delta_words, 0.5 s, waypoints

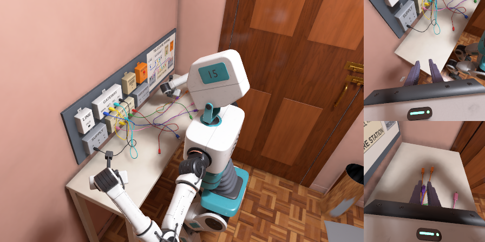R 33 1068 1522, 31 64 70, 92 0 -40, 18. L -233 883 619, -15 81 57, 97 0 25, 31. Base. Camera 1117, 4 66 75, 100 -6 0

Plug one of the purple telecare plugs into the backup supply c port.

R down 28 near 2 tipaway 0 L right 1 up 1 B500500500
